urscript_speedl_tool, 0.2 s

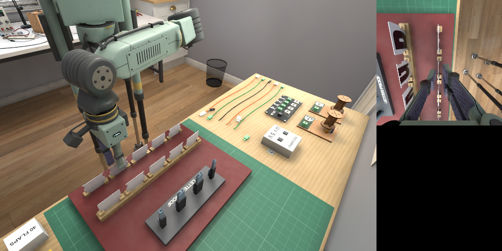R -169 414 329, 0 100 0, -74 0 68, 16. Base. Camera 487, 3 66 75, 100 -4 0

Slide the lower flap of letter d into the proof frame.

speedl(in_tool([0.000, -0.001, 0.030, 0.00, 0.00, 0.00]), a=5)
rq_move(222)
set_base([0.000, 0.000, 0.00])
